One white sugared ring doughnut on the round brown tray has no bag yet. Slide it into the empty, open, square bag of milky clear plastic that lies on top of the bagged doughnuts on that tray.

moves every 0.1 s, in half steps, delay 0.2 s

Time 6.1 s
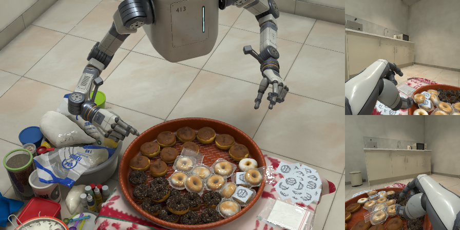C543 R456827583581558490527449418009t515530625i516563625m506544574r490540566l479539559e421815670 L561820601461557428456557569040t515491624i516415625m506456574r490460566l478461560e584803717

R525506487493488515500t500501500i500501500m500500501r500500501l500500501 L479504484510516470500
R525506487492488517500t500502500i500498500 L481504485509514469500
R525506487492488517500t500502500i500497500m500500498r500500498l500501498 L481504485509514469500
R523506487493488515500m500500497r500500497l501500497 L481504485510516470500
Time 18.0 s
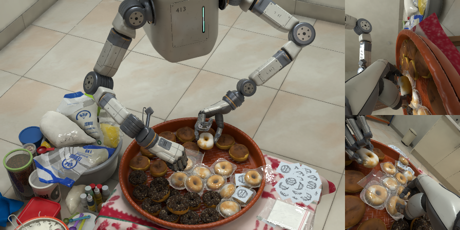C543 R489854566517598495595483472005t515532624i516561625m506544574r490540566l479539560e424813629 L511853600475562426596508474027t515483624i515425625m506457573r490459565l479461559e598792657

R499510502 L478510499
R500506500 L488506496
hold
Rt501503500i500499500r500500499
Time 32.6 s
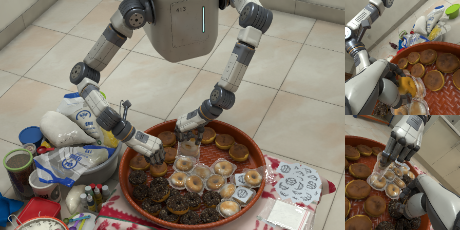C543 R472844566517598495595483472005t515532624i516561625m506544574r490540566l479539560e413806632 L500839584495599491598504482021t516482625i521425626m505467589r490459564l479461558e555747618

L500504500497500510500
L502506501498500509500
L499508502500500507500
L499508502499500504500e514520501
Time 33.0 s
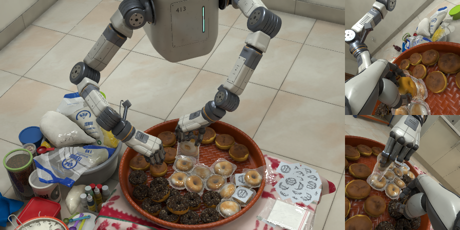C543 R472844566517598495595483472005t515532624i516561625m506544574r490540566l479539560e413806632 L499840584487599489598510482021t516482625i521425626m505467589r490459564l479461558e561751618

L500506500499500504500e516520502
L500506500e512518501
L500504500
hold
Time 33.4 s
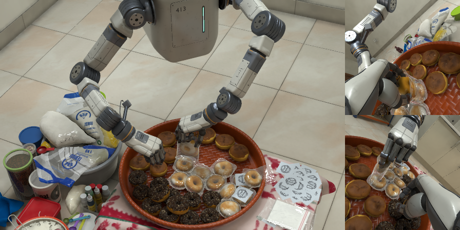C543 R472844566517598495595483472005t515532624i516561625m506544574r490540566l479539560e413806632 L499842584484598489597514482021t516482625i521425626m505467589r490459564l479461558e564755619

hold
hold
Lt499506500i500495500
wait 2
Li500497500
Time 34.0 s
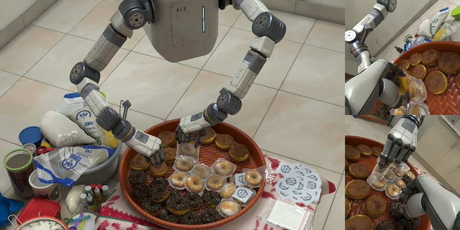C543 R472844566517598495595483472005t515532624i516561625m506544574r490540566l479539560e413806632 L499842584484598489597514482025t515485625i521422626m505467589r490459564l479461558e564755619

hold
hold
hold
hold
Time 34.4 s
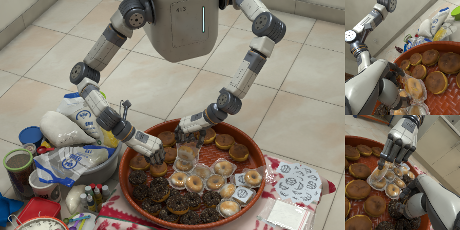C543 R472844566517598495595483472005t515532624i516561625m506544574r490540566l479539560e413806632 L499842584484598489597514482030t515488625i521419626m505467589r490459564l479461558e564755619

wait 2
L500502500498506499500t500494500i494504500m501490486r500500502l500500502
L501504498498510496500
L501506498499512494500e491506498
L500508500498514493500t500497500i499502500
L499510502499512492500t501492499i501508499m500500498r500500498l500500498
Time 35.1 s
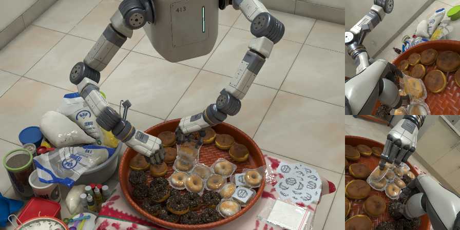C543 R472844566517598495595483472005t515532624i516561625m506544574r490540566l479539560e413806632 L499843583486598489596511476028t515483625i515423626m506457575r490459566l479461560e562756618

L498510499499510492500t501486498i501514498m500500497r500500497e488506499
L498506499t501490498i501510498m500500497l501500497
L500502500498502499500t499507501i499494501m500499501r500500502l500500501
L500500500498500499500r500500502
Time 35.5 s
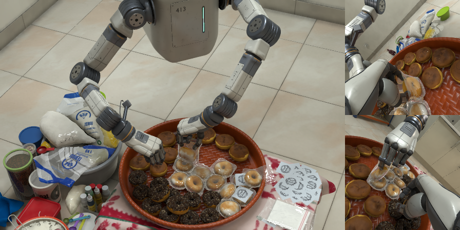C543 R472844566517598495595483472005t515532624i516561625m506544574r490540566l479539560e413806632 L499845584490599489595506468010t516471623i516434624m506457572r490459563l479461557e560758618

hold
Lm500500501r500500501l500500501
hold
hold
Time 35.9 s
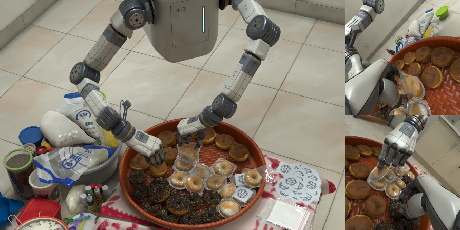C543 R472844566517598495595483472005t515532624i516561625m506544574r490540566l479539560e413806632 L499845583491599488595505468027t515482625i515425626m506456574r490459566l478461560e560757617

hold
Lt500506500i500493500
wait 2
Lt500504500
Lt501505499i500496499
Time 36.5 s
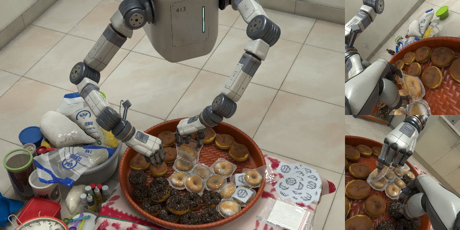C543 R472844566517598495595483472005t515532624i516561625m506544574r490540566l479539560e413806632 L499845583491599488595505468033t515486624i515420625m506456574r490459566l478461560e560757617

hold
Lt500505499i499495499
Lt500505500
Lt500506500i500494500
Lt499506500
Li500493501
Lt499507501
hold
Li500493500
Lt500508500
Li499492500
Li499492499
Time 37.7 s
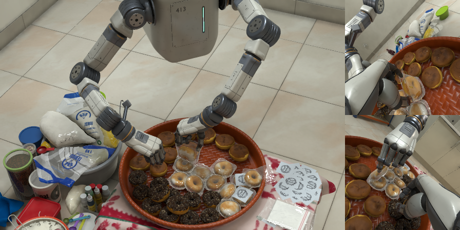C543 R472844566517598495595483472005t515532624i516561625m506544574r490540566l479539560e413806632 L499845583491599488595505468034t515487625i515419626m506456574r490459566l478461560e560757617

R497500500 L500498500i499491499
R492496501 L500494500t500509499
R482488504 L500490500
R470482507 L501486498499500502500e512494504
R461478508 L499484494496500502500t500510499e513500503
R460478507 L494484488493498502500i500490500e512498504
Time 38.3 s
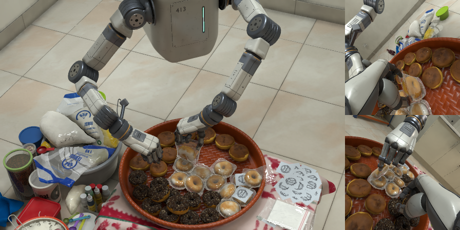C543 R468841567517598495595482472005t515532624i516561625m506544574r490540566l479539560e411804633 L499843583490599488595505468034t515487624i515419625m506456574r490459566l478461560e561756618

R462478506 L490488480490498503500e504504501
R467480507 L489494474488500503500t499511500e508512503
R475486506 L489500471486500505500i500490499e504520501
R482490504 L491502473486498505500e503520500
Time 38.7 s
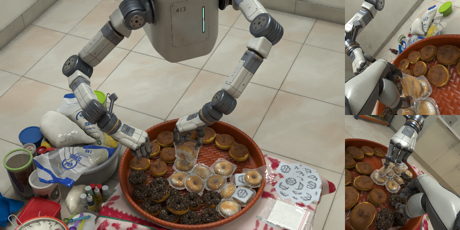C543 R460837568517598495595482473005t515532624i516561625m506544574r490540566l479539560e406801636 L497840579488597481595505468034t515487624i515419626m506456574r490459566l478461560e562757618

R489494501e496500502 L491504478490500503500i499489499e500520500
Re497494500 L495506484492500504500t500511500i499488499
L496510489492500504500
L498512493493500502500
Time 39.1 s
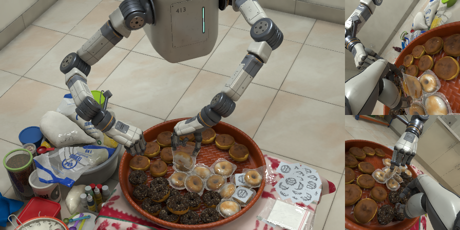C543 R457835569517598495595482473005t515532624i516561625m506544574r490540566l479539560e405800637 L495841574485595473595506468035t515488624i515420625m506456574r490459566l478461560e563762618

L500510497494500501500i499487499
hold
hold
Li500487499
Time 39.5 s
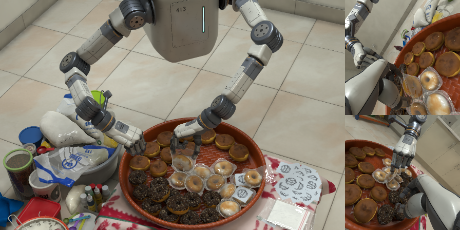C543 R457835569517598495595483473005t515532624i516561625m506544574r490540566l479539560e405799637 L495843573484594469595505468035t515488625i515419625m506456574r490459566l478461560e563764618

hold
L500502500i500487499
L499506502497498500500t499512499i499486499
L501510506494498501500
L503512510492500504500t499513499
L506514515488500506500
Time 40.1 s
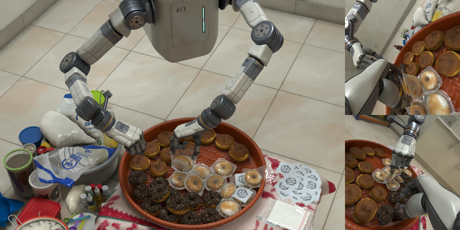C543 R457835569517598495595483473005t515532624i516561625m506544574r490540566l479539560e405799637 L495844573484593467595505469035t515487624i515418625m506456574r490459566l478461560e564764619

L507514523484498508500t500514499
L510514530480498510500
L510514533477498510500t500514499
L510516530476498509500i500490500
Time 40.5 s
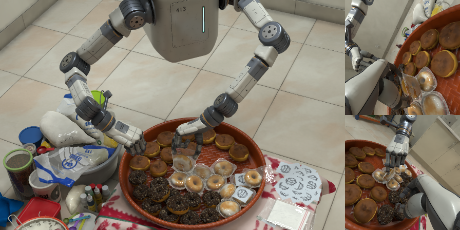C543 R457835569517598495595483473005t515532624i516561625m506544574r490540566l479539560e405799637 L496847578479588456595507469035t515487624i515418625m506456574r490459566l478461560e572767622

L508518529477498510500t500502500i500502500m500500499r500500499
L509520527477498510500t500495500i500508500m500500497r500500497l501500498
L507522523478498509500t501491500i501510499
L505522519480500507500m500500497r500500497l501500497
